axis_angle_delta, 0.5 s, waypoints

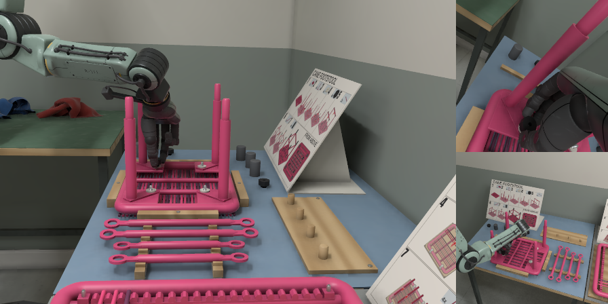R 474 79 56, 0 -1 -100, -6 100 -1, 20, tips 19 37 149, 31 76 150, 8 75 150, -13 48 79. Base. Camera 834 -947 372, -16 95 -27, 98 18 3

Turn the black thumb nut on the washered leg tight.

position: 0.0 0.0 0.0; rotation: 0.00 0.00 -1.00 35.7; gripper: 0.1; thumb: 0.4 3.5 -1.4; index: -0.3 -1.7 -0.6; middle: -0.2 -1.7 -0.8; ring: 0.0 0.0 -0.6
base: 0.0 0.0 0.0
